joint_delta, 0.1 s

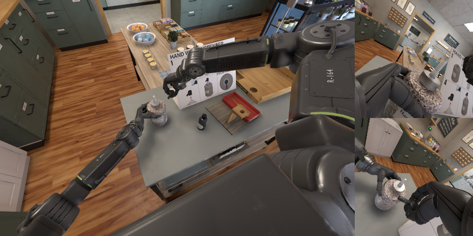R joints 107 56 -121 109 76 -37 29, 535 -198 1053, 0 -1 -100, 84 54 0, 18, tips 13 25 104, 20 55 105, 5 55 104, -8 34 48, -18 35 43. L joints 35 16 -65 82 -25 -17 146, 560 -108 958, 19 -95 -26, -98 -20 0, 81, tips 13 13 102, 17 -89 104, 4 -87 105, -11 -85 103, -23 -83 88. Torso joints 821. Base. Head -25 54. Camera 119 -32 1481, 53 -25 -81, -42 -91 0

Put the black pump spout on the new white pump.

R493436543436668501293485t501512496i499494498m500494498r500501499l500501499 L498496502498497497500492t500489502i500506502m500501500r501503500l500498499 B500500500
